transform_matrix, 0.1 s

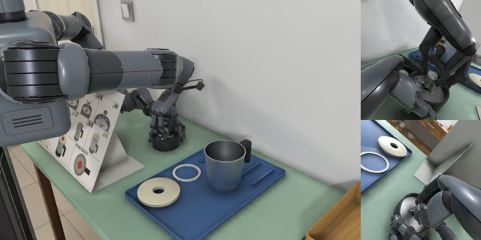R 428 132 61, 1 -1 -100, -92 -38 0, 16, tips 13 30 123, 25 59 124, 6 66 125, -14 43 56. L 431 149 23, -28 -78 -56, -92 39 -9, 94, tips 16 10 123, 29 -102 124, 6 -99 126, -14 -43 56. Base. Camera 140 -845 618, 29 84 -45, 94 -35 -4
right matrix: 0.383 -0.924 0.008 0.428 -0.924 -0.383 -0.009 0.132 0.011 -0.004 -1.000 0.061; gripper: 0.016; thumb: 0.013 0.030 0.123; index: 0.025 0.059 0.124; middle: 0.006 0.066 0.125; ring: -0.014 0.043 0.056
left matrix: -0.289 -0.916 -0.279 0.431 -0.485 0.392 -0.782 0.149 0.826 -0.091 -0.557 0.023; gripper: 0.094; thumb: 0.016 0.010 0.123; index: 0.029 -0.102 0.124; middle: 0.006 -0.099 0.126; ring: -0.014 -0.043 0.056
base: 0.000 0.000 0.000

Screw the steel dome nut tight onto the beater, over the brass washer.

right matrix: 0.410 -0.912 0.004 0.428 -0.912 -0.410 -0.008 0.132 0.009 0.000 -1.000 0.061; gripper: 0.000; thumb: 0.024 0.067 0.105; index: 0.024 0.044 0.118; middle: 0.006 0.043 0.114
left matrix: -0.289 -0.916 -0.279 0.431 -0.484 0.391 -0.783 0.150 0.826 -0.091 -0.556 0.023; gripper: 0.079; thumb: 0.019 -0.017 0.127; index: 0.028 -0.090 0.127; middle: 0.006 -0.094 0.126
